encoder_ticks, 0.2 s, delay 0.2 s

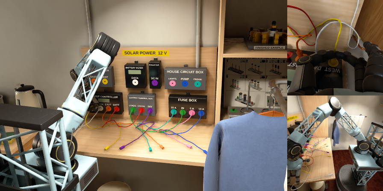R joints 17 45 57 102 -58 54 -36, 725 248 99, 20 -3 -98, -18 98 -7, 0, tips 0 -13 159, 30 94 176, 0 8 161, -30 95 176. Torso joints 461. Base. Camera -755 -720 836, 87 34 -35, 35 -94 -5
2241,2565,2699,3208,1389,2667,1639,0,0,-13,159,30,94,176,0,8,161,-30,95,176,461,0,0,2048

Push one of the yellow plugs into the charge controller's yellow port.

2246,2554,2702,3218,1392,2661,1642,17,0,-23,158,30,120,161,0,21,160,-30,123,159,461,1,0,2048
